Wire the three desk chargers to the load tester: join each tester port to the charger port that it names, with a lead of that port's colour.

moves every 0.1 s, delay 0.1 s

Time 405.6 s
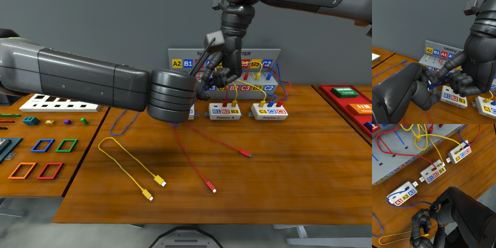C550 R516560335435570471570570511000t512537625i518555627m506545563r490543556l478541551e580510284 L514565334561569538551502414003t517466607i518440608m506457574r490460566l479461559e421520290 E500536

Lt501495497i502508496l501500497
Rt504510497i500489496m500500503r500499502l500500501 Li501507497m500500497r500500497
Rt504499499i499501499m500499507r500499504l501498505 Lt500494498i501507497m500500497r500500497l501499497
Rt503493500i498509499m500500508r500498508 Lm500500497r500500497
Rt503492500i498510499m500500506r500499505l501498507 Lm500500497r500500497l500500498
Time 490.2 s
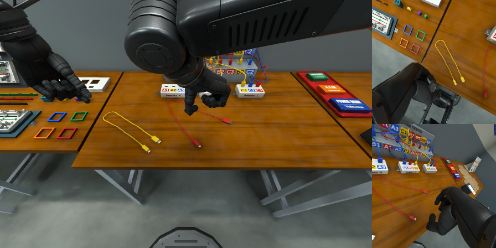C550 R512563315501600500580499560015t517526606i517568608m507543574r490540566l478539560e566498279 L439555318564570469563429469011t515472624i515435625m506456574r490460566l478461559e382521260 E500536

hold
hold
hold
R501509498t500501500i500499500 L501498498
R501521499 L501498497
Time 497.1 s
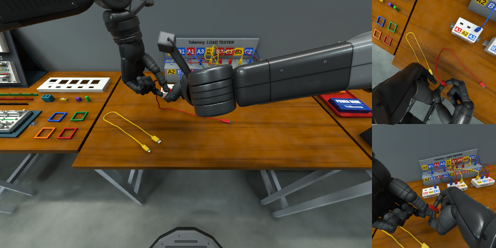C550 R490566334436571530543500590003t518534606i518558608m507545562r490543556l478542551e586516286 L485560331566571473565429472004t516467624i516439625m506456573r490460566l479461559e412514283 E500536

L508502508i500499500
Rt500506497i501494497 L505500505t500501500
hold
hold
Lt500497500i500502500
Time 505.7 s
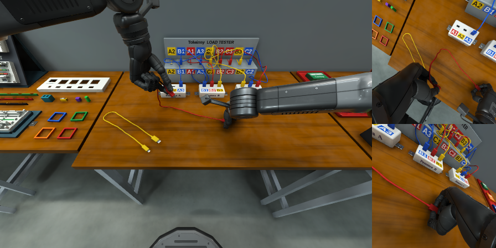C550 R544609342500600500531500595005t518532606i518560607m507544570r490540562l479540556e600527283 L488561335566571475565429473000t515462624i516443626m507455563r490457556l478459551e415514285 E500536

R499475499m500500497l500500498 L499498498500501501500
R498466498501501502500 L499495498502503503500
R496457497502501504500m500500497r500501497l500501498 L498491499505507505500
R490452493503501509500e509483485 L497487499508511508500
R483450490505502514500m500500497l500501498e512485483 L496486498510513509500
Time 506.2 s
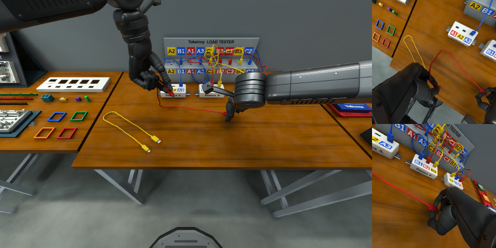C550 R543596341498600501532499595005t518532606i519560608m507544566r490540559l478541554e601522280 L488560334563574474566432468000t515462624i516443626m507455563r490457556l478459551e416513284 E500536

R479450488507503518500e513489483 L496485498511514511500
R478452487508503520500m500501498r500501499l500500498e515493483 L495486498510514511500
R478452487508502520500e512493484 L496484499510515511500
R477453487507502520500 L496484498510515510500
R477454487507503520500t500509496r499501499 L496485498511515510500
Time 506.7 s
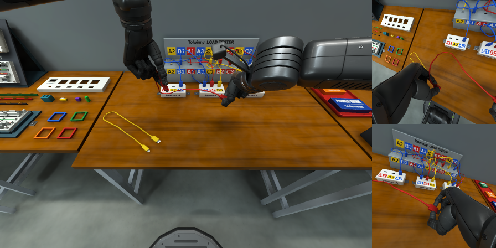C550 R532573337471595513536498593005t518532606i519560608m507545563r490542557l478541551e608516271 L485554334543587475566451443000t515462624i516443626m507455563r490457556l478459551e419507282 E500536

R476453487508503520500 L495485498511514511500
R477455487508503519500e505494491 L495485498511514511500
R479458488507502518500e503495493 L496485497510515511500
R482464490506502515500e502494494 L496485497510515510500
R486473492504501512500 L495486497510514510500
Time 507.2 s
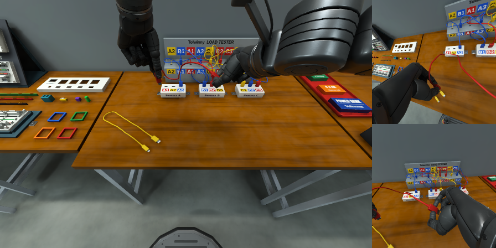C550 R521551332444579526541499591005t518532606i519560608m507545562r489542556l478541550e611513267 L482548334522596483556474421000t515462624i516443626m507455563r490457556l478459551e419501278 E500536

R491484495503501507500 L495486498511514510500
R496493497 L495486498510514510500
L496488497508512508500e497492491
L497490497507509507500
L498494498504505504500
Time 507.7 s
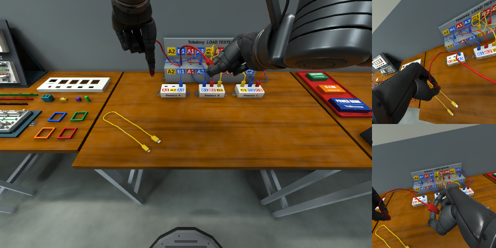C550 R517544330436571530542500591005t518532606i519560608m507545562r489542556l478541550e611512266 L479542334503600496539495408000t515462624i516443626m507455563r490457556l478459551e418498274 E500536

hold
L499499499500501500500
hold
hold
L500498499
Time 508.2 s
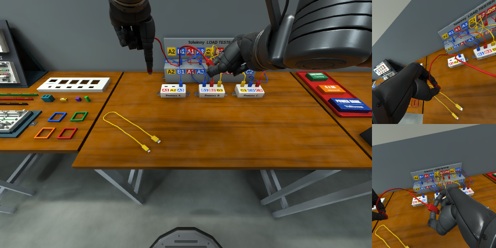C550 R517544330436571530542500591005t518532606i519560608m507545562r489542556l478541550e611513266 L479541334499600500534500406000t515462624i516443626m507455563r490457556l478459551e417497272 E500536

B506497500
B518491500
B533485500
B544480500
B551476500
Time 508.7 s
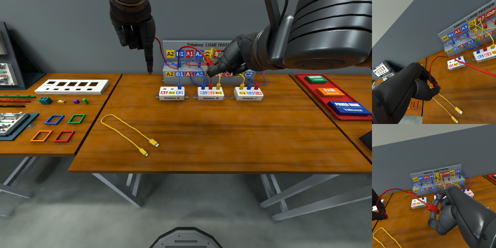C549 R517544331437571530542499591005t518532606i519560608m507545562r489542556l478541550e612513268 L479540335500600500534500406000t515462624i516443626m507455563r490457556l478459551e418497275 E500536

B553475501
B550476501
B544479500
R498496495 B534484500
B520491500
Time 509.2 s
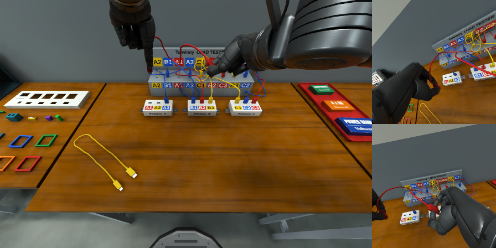C550 R517544330436571530542500591005t518532606i519560608m507545562r489542556l478541550e610512265 L479541334499600499534500406000t515462624i516443626m507455563r490457556l478459551e417496272 E500536

hold
hold
hold
hold
hold
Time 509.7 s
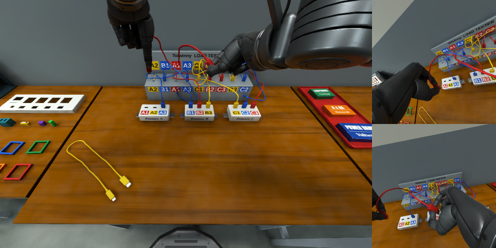C549 R517543330436571530542499591005t518532606i519560608m507545562r489542556l478541550e611512266 L479540333500600500534500406000t515462624i516443626m507455563r490457556l478459551e417496273 E500536

hold
hold
hold
hold
hold
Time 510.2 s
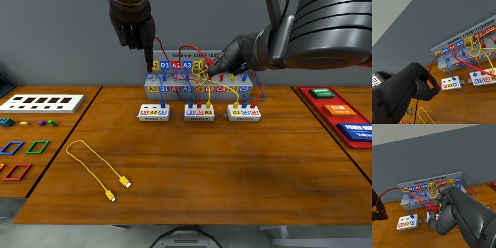C550 R517544330436571530542500591005t518532606i519560608m507545562r489542556l478541550e611513266 L479540334499600500534500406000t515462624i516443626m507455563r490457556l478459551e417497272 E500536

hold
L500500501
R503501499500498500500 L502503510501502499500
R507504499500496500500 L505507522502504499500
R512508501500494500500 L508512537502507498500
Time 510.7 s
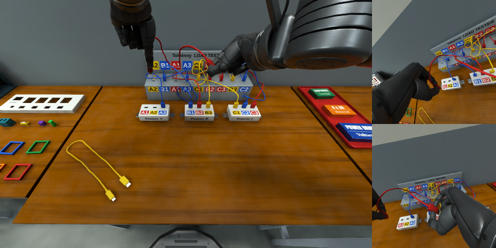C550 R517544330436571529541500591005t518532606i519560608m507545562r489542556l478541550e611513266 L479541335500600500533500406000t515462624i516443626m507455563r490457556l478459551e418497273 E500536

R515511502500493500500 L511515547503509497500e513518522
R518513502500491500500 L511518553503510497500e514521523
R520514502500489500500 L512518554504510497500e517523524
R521514502500489501500 L512518554504510497500e519527525
R522516502500489501500 L512518554505509496500e521528524
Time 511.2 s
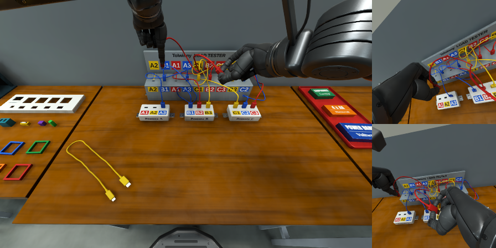C550 R524550331433571521529500596005t518532606i519560608m507545562r489542556l478541550e620521261 L484549357504600503520502402000t515462624i516443626m507455563r490457556l478459551e423506283 E500536

R520515502500489500500 L511522554504509496500e524532524
R519514502501490500500 L510526550504509496500e524532522
R516512502500491500500 L507535538503507497500
R513509501500493500500 L504539523503504498500
R510507500500494500500 L501537509502502499500
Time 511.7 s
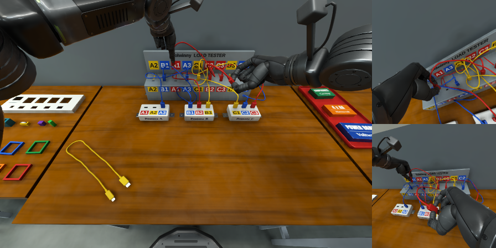C550 R534558332430571509513500599005t518532606i519560608m507545562r489542556l478541550e627531254 L490561381510599507506506400000t515462624i516443626m507455563r490457556l478459551e434520293 E500536

R507505500500496500500 L500527503
R504503500500497500500 L499514500
Ri501490494r500501500 L499506499
hold
hold
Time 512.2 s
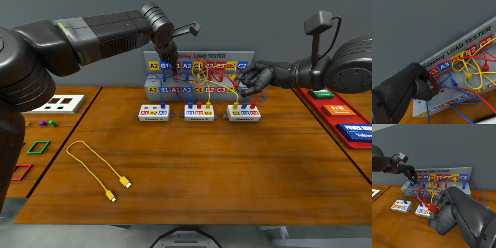C549 R537561333429570504506500600005t518532607i518560608m507545562r489543556l478541550e629534253 L491573384511599508504508400000t515462624i516443626m507455563r490457556l478459551e433527296 E500536

hold
hold
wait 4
L498503498500497500500
L498508498500495501500
L499510498500495501500
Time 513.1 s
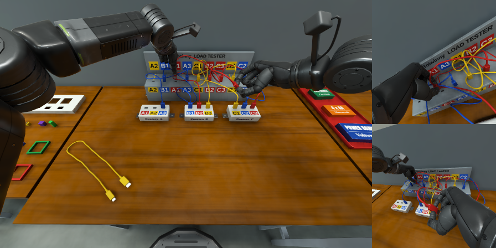C549 R537561333429571504506500600005t518532607i518560608m507545562r490543556l478541550e629534253 L490574384510599508506508400000t515462624i516443626m507455563r490457556l478459551e433527296 E500536

L500509499500496501500
L500507499
L499506498
L499505498
L499504499e502500500
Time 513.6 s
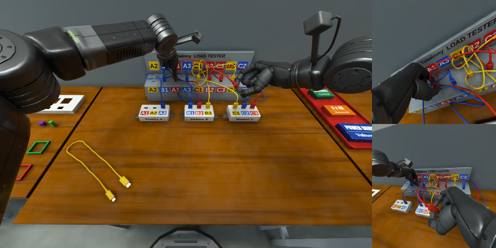C549 R537561333429571504506500600005t518532607i518560608m507545562r490543556l478541550e629534253 L490578384509599509511508401000t515462624i516443626m507455563r490457556l478459551e434528297 E500536

L499504499
hold
hold
hold
L499503499499499500500t502484495i503517494
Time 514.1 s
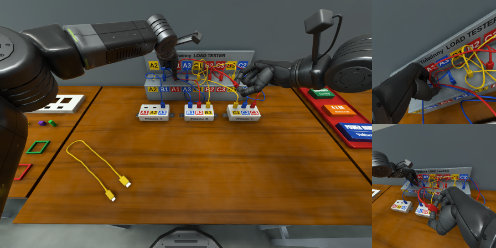C550 R537560333429571504506500600005t518532607i518560608m507545562r490543556l478541550e629534253 L490578384509599509510508401000t515462624i516443626m507455563r490457556l478459551e435527296 E500536

L499503499499498500500t503476490i505524489m500500501
Lt503474489i505527488
L499503499500499500500i505527487
L499504499500499500500
L499505499t504474488m500500499
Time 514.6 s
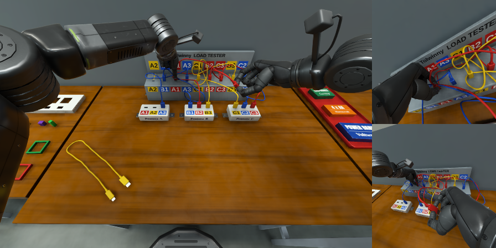C550 R537560333429571504506500600005t518532607i518560608m507545562r490543556l478541550e629534253 L490578384509599509512508401000t514461624i517444626m507455563r490457556l478459551e435527297 E500536

L499506498500499500500
L499508499499498500500
L498511499499497500500
L498514499499497500500
L497516498
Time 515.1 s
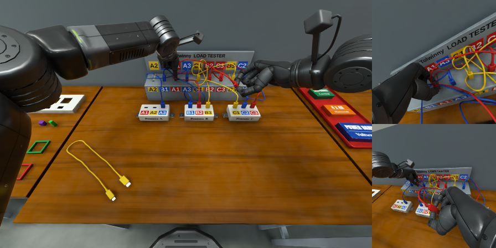C549 R537560333429570504506500600005t518532607i518560608m507545562r490543556l478541550e628534254 L491579385509599510516508402000t514461624i517444626m507455563r490457556l478459551e436527297 E500536

L497519498
hold
L497509498
hold
hold
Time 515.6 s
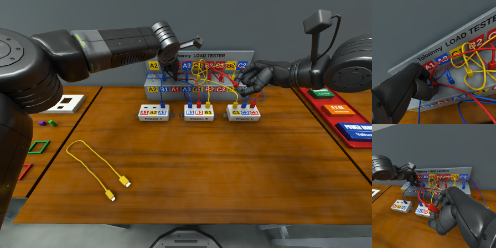C549 R537560333429571504506500600005t518532607i518560608m507545562r490543556l478541550e628534254 L491581385509599510516509402000t512460623i517444626m507455563r490457556l478459551e436528297 E500536

hold
L498504499t505479491i503523489
L498501498500500500500t505480492i503522490
Lt504487495i502515493m500500502r500501502l500500501
L498501498t503499499i499504497m500502507r500501504l501501505
Rt499508496i502489494 Lt502508501i498495500m500501510r500504507l501503506
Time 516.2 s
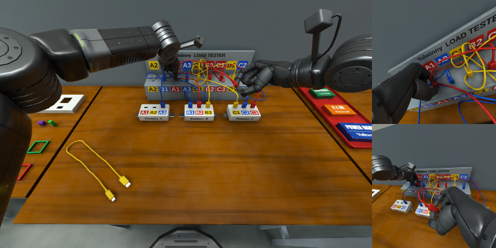C550 R537560333429571504506500600005t518532607i518560608m507545562r490543556l478541550e628534253 L491581384509599510516509402000t513461623i518443626m507455564r490457557l478459551e436528297 E500536

Lt502508501i498494500m500500507r500502508l501502506
Lt502508501i498494501m500500505r500501507l500501504
Lt501503500i499495500m500500502r500499505l500500503
Lr500500504
L499499499t500499500m500500501
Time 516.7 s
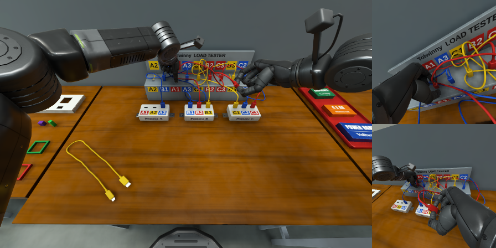C550 R537560332429571504506500600005t517532607i518560608m507545562r490543556l478541550e629534253 L491581384508599510516509402008t515470624i515437625m507456573r490460567l479461559e435528297 E500536

L499497500499503501500
L499495500497506503500
L499493501495509505500i500501500
L499492501494510505500r500500499
L499492500495509505500i500502500
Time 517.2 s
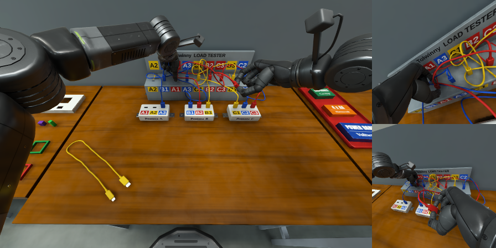C550 R537560332429571504506500600005t517532607i518560608m507545562r490543556l478541550e629534253 L490580384504600505508505400008t515469625i515436625m507456574r490460569l479461560e437528297 E500536

L500494499496507504500i500501500r500500498
L499496499
L499498500499502501500
hold
hold
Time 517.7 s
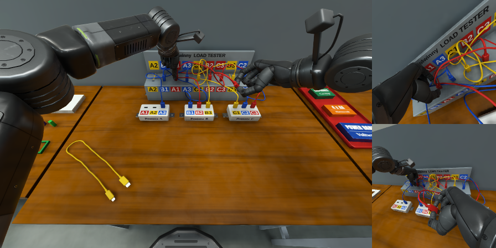C550 R537560332429571504506500600005t517532607i518560608m507545562r490543556l478541550e629534253 L490578384500600500499500400007t515469625i515437625m507456574r490460567l479461560e440529297 E500536

hold
L502500498
L504502498500500499500t500497500i500502500
Lt500495500i501505500
Lt500495500
Lt500495500i501505500
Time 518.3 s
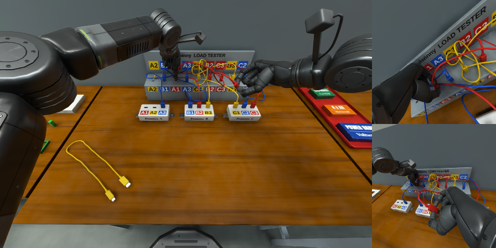C550 R537560332429571504506500600005t517532607i518560608m507545562r490543556l478541550e629534253 L492579384500600500499500400004t515467625i515439625m507456574r490460567l479461560e440530298 E500536

Lt499495500i500505500
Lt500499500i500502500
Lt500493498i501506498m500500499r500499499l500500499
Lt501488496i502512496m500500497r500500497l501500498
Lt501485495i502514495l501500497
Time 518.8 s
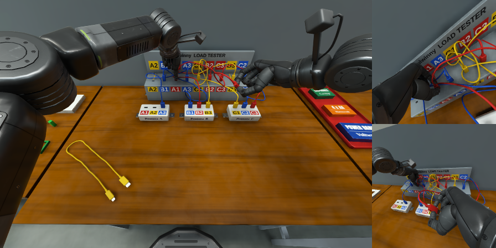C550 R537560332429571504506500600005t517532607i518560608m507545562r490543556l478541550e629534253 L492579384500600500499500400000t515464625i516443626m507456574r490460566l479461559e440530298 E500536

Lm500500497r500500497
Lm500500497r500500497l501500497
Lm500500497r500500497
Lm500500497r500500497l500499498
Lm500500497r500500497l500500498
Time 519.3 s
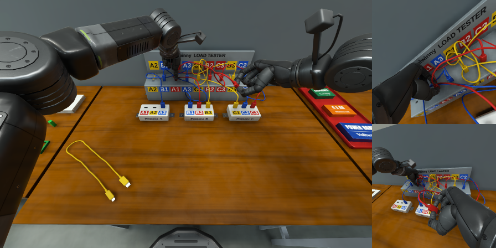C550 R537560332429571504506500600005t517532607i518560608m507545562r490543556l478541550e629534253 L492579384500600500499500400000t515463625i516444626m507456569r490460562l479461555e440530298 E500536

L499499498500499500500t502480492i503519492m500500497l500499498
L498499499500497500500t502477491i504522491m500500497r500499497l500499498
L497500499500496500500m500500497
L496502499500495500500i504522490l500499499
L496504499m500499498r499499499l500499499
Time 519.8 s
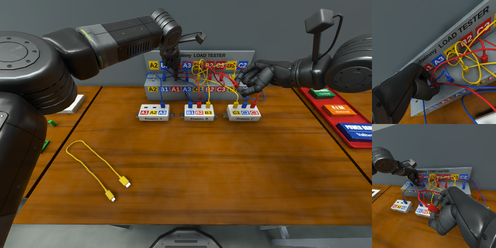C550 R537560332429571504506500600005t517532607i518560608m507545562r490543556l478541550e629534253 L491579384501600500502500400000t515462624i516444626m507456565r490459558l479460552e441530298 E500536

L496507498
L498508497
L499508497r500499499l500499499
L500508499
L499507502
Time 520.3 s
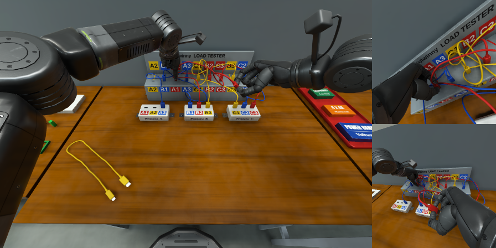C549 R537560333429571504506500600005t517532607i518560608m507545562r490543556l478541550e628534253 L491579385501600501505501400000t515461624i518444626m507455563r490459557l478458551e440530298 E500536

L497507502
L496507497e499499500
L497507494
L499507495
L500507498
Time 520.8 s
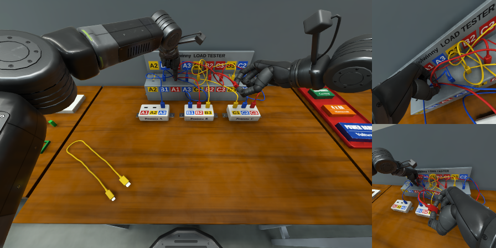C550 R537560333429570504506500600005t517532607i518560608m507545562r490543556l478541550e628534253 L491580385501600501505501400000t515461624i518444626m507455563r490458556l478458551e441529298 E500536

L499507502
L498508501
L497508497
L497507494
L499507495
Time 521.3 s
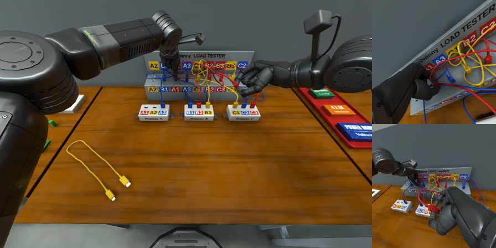C549 R537560333429570504506500600005t517532607i518560608m507545562r490543556l478541550e628534254 L491580385501600501505501400000t515461624i518444626m507455563r490458556l478458551e441530298 E500536

L500508498
L499508502
L498508502
L498508499
L498508497
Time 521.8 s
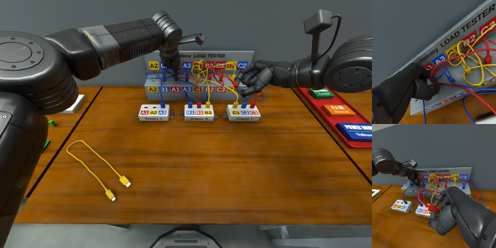C549 R537560333429571504506500600005t517532607i518560608m507545562r490543556l478541550e628534254 L491580385501600501505501400000t515461624i518444626m507455563r490458556l478458551e442530298 E500536

R498499500
hold
hold
hold
L496508497499499501500
L495507496499497501500
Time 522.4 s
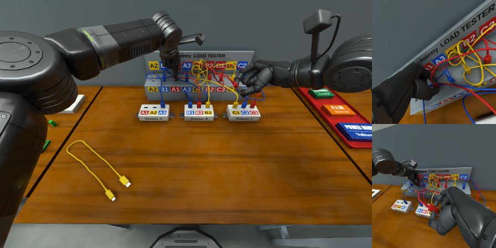C549 R537560333429571504506500600005t517532607i518560608m507545562r490543556l478541550e628534254 L491580385501600501505501400000t515461624i518444626m507455563r490458556l478458551e441530298 E500536

L496507496499497501500
L498508497499497500500
L498508500499497500500
L497508502499497500500
L496508499
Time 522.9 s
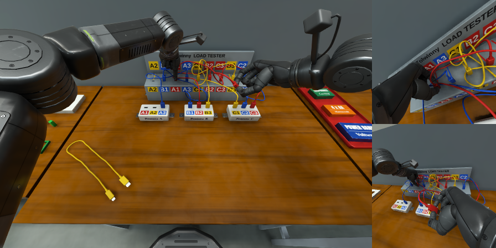C549 R537560333429571504506500600005t517532607i518560608m507545562r490543556l478541550e628534254 L490580385501600501510501401000t515461624i518444626m507455563r490458556l478458551e441529298 E500536

L496508495499499501500
L497508495
L499508497
L499508500
L498508502
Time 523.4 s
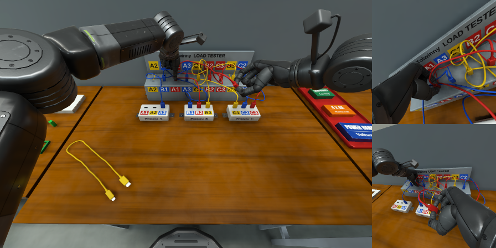C550 R537560333429571504506500600005t517532607i518560608m507545562r490543556l478541550e628534254 L490580385501600502512501401000t514461624i518444626m507455563r490458556l478458551e441529298 E500536

L497508499
L496508496
L497508495
L499508497
L499508500
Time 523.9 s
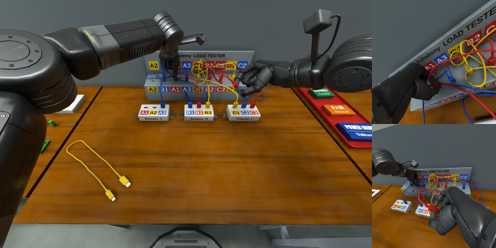C550 R537560333429571504506500600005t517532607i518560608m507545562r490543556l478541550e628534254 L490580384501600502512501401000t514461624i518444626m507455563r490458556l478458551e441529298 E500536

L498508502
L497508499
L496508496
L498508495
L500508497
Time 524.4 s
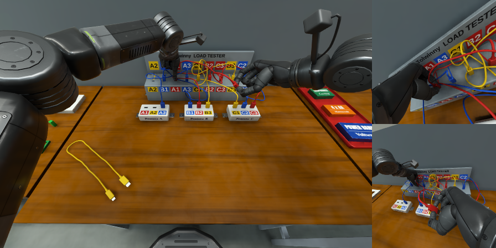C550 R537560333429570504506500600005t517532607i518560608m507545562r490543556l478541550e628534254 L490580385501600501512501401000t514461624i518444626m507455563r490458556l478458551e441530298 E500536

L500508500
L499508502
L498509501
L498509498
L498509497
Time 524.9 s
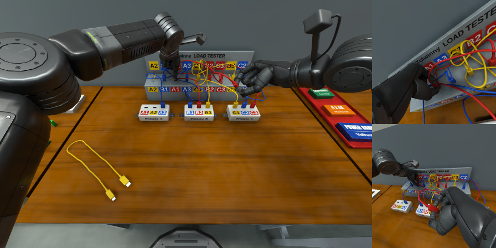C549 R537560333429570504506500600005t517532607i518560608m507545562r490543556l478541550e628534254 L490580385501600501512501401000t514461624i518444626m507455563r490458556l478458551e442530298 E500536

hold
hold
hold
L498507497499499500500
hold
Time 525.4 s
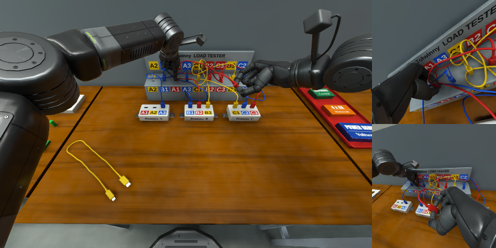C549 R537560333429571504506500600005t517532607i518560608m507545562r490543556l478541550e628534254 L490581385501600501512501401000t514461624i518444626m507455563r490458556l478458551e442530298 E500536

L499508497499498501500
L500508497499498501500
L499507499499498501500
L498507501499498500500
L497507499e504501501
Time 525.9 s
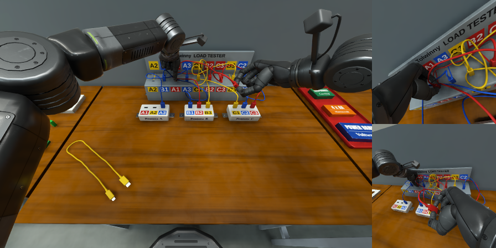C550 R537560333429571504506500600005t517532607i518560608m507545562r490543556l478541550e628534254 L490581385500600501515501401000t514462624i518444625m507455563r490458556l478458551e442530298 E500536

L497507496
Rt501508497i502489493 L498507496
L500507497
L500507499
L499507501
